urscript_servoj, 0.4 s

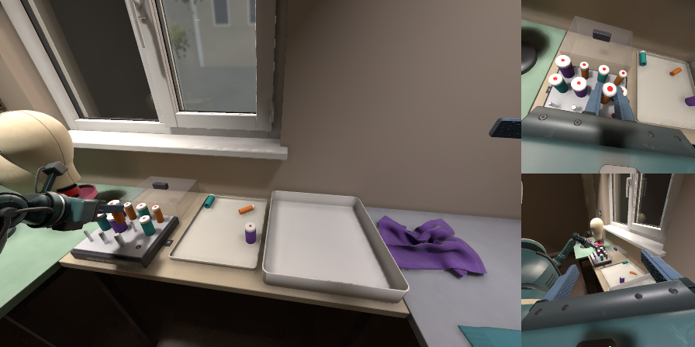R joints 14 52 67 138 -50 83 -4, 235 -274 430, 58 81 -7, 81 -56 17, 110. L joints 21 41 9 115 -129 84 -1, 527 356 172, 74 -20 -64, -25 -97 0, 21. Torso joints 320. Base. Camera 119 -9 493, 86 -9 -50, -10 -99 0
servoj([0.2508, 0.9127, 1.1626, 2.4013, -0.8778, 1.4572, -0.0693]) # right
rq_move(0) # right
servoj([0.3663, 0.7083, 0.1531, 1.9984, -2.2505, 1.4676, -0.0170]) # left
rq_move(206) # left
set_torso([0.320])
set_base([0.000, 0.000, 0.0000])

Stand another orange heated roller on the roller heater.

servoj([0.3641, 0.7212, 0.1630, 1.9898, -2.2494, 1.4730, -0.0153]) # left
rq_move(255) # left
set_base([0.000, 0.000, -0.0002])
